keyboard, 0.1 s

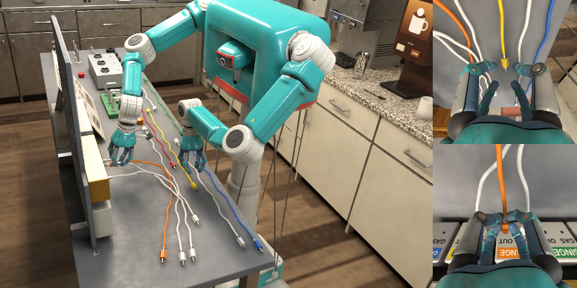R -288 795 1141, -22 97 -10, -35 -17 -92, 13, tips 0 -10 121, 12 0 122, 0 16 123, -16 0 123. L -30 808 1143, 9 97 -23, 45 17 88, 37, tips 0 25 123, 25 0 123, 0 -25 123, -25 0 123. Base. Camera 881, 3 52 85, 100 -6 0

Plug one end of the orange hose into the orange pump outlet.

R> a3 f6 s1 x13 L> x1
